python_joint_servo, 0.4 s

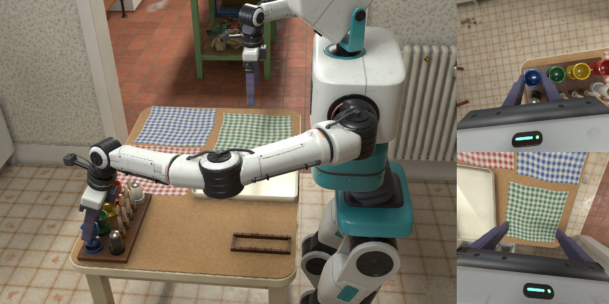R joints 91 74 -78 130 99 -100 57, 331 -298 169, 0 0 -100, 0 -100 0, 128. L joints 89 33 -96 56 -96 65 -154, 691 299 85, 34 1 -94, 1 -100 0, 43. Torso joints 364. Base. Camera 157 1235 1017, 14 -80 -58, -99 -14 -5
right.servo_j([1.596, 1.296, -1.369, 2.274, 1.724, -1.738, 0.991])
right.gripper.move(0.128)
left.servo_j([1.549, 0.579, -1.680, 0.979, -1.673, 1.143, -2.688])
left.gripper.move(0.043)
torso.move(0.364)
base.move(0.000, 0.000, 0.000)

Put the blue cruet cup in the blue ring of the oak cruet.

left.servo_j([1.545, 0.578, -1.681, 0.978, -1.675, 1.139, -2.688])
left.gripper.move(0.039)
